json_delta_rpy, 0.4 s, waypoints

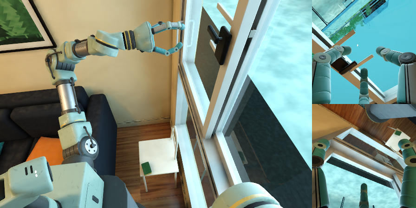R 422 -97 1453, 0 0 -100, 0 100 0, 142, tips 0 -82 147, 71 41 147, -71 41 147. L 439 455 1623, 99 13 -2, -13 99 10, 58, tips 0 37 147, 32 -19 147, -33 -19 147. Camera 324 -108 1936, 3 64 -77, 99 -10 -5

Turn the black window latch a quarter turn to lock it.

{"right": {"position": {"x": 0.2, "y": -0.4, "z": -0.1}, "rotation": {"roll": 0.1, "pitch": 0.0, "yaw": 0.0}}, "left": {"position": {"x": 12.4, "y": -100.8, "z": 51.9}, "rotation": {"roll": 4.3, "pitch": -1.0, "yaw": -7.6}, "thumb": {"thumb_x": 0.0, "thumb_y": 0.4, "thumb_z": 0.4}, "index": {"index_x": -0.6, "index_y": 0.2, "index_z": 0.2}, "middle": {"middle_x": 0.3, "middle_y": 0.1, "middle_z": -0.1}}}
